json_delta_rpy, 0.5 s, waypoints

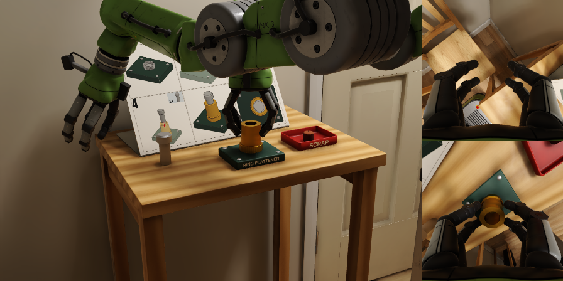R 529 -1 75, 0 0 -100, -64 -77 0, 39, tips 18 -28 147, 18 28 147, -18 28 147, -18 -28 147. L 553 358 117, 28 32 -91, 75 -66 0, 50, tips 18 33 147, 18 -33 147, -18 -33 147, -18 33 147. Base. Camera -423 559 448, 85 -41 -34, -44 -90 -3

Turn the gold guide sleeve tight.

{"right": {"position": {"x": 0.0, "y": -0.3, "z": 0.0}, "rotation": {"roll": 0.1, "pitch": -0.2, "yaw": -2.6}, "grip": 0.23, "thumb": {"thumb_x": 0.0, "thumb_y": 6.3, "thumb_z": 0.0}, "index": {"index_x": 0.0, "index_y": -5.2, "index_z": 0.0}, "middle": {"middle_x": 0.0, "middle_y": -6.0, "middle_z": 0.0}, "ring": {"ring_x": 0.0, "ring_y": 6.0, "ring_z": 0.0}}, "left": {"position": {"x": -0.3, "y": -0.1, "z": -0.4}, "thumb": {"thumb_x": 0.0, "thumb_y": -0.2, "thumb_z": 0.0}, "index": {"index_x": 0.0, "index_y": -0.3, "index_z": 0.0}, "middle": {"middle_x": 0.0, "middle_y": -0.1, "middle_z": 0.1}, "ring": {"ring_x": 0.0, "ring_y": 0.1, "ring_z": 0.1}}, "base": {"forward": 0.1, "left": 0.3, "turn_left": 0.0}}
